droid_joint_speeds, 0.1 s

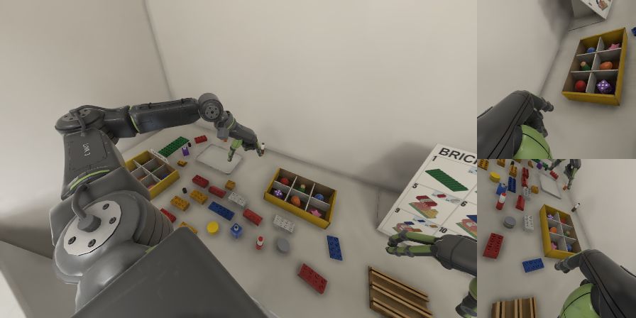R joints 64 63 -53 124 96 -71 -13, 383 -164 150, 0 1 -100, 35 94 1, 96, tips 15 -12 123, 23 101 126, 6 106 125, -10 41 66, -21 39 60. L joints 99 87 -96 117 95 -55 -5, 419 333 135, 0 0 -100, -83 56 0, 72, tips 15 12 123, 15 -105 124, 7 -44 74, -10 -40 66, -21 -39 59. Torso joints 338. Base. Head 43 43. Camera 82 57 531, 54 49 -69, 68 -74 0

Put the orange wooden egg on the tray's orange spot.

[0.00, 0.00, 0.00, 0.00, 0.00, 0.00, 0.00, 0.00, 0.000, 0.000, 0.000, 0.000, 0.000, 0.000, 0.000, 0.000, 0.000, 0.000, 0.000, 0.000, 0.000, 0.000, 0.000, 0.00, 0.02, 0.00, 0.00, 0.02, -0.01, -0.03, 0.26, 0.000, 0.000, 0.000, 0.000, 0.000, 0.000, 0.000, 0.000, 0.000, 0.000, 0.000, 0.000, 0.000, 0.000, 0.000, 0.000, 0.000, 0.000, 0.00, 0.00, 0.00]
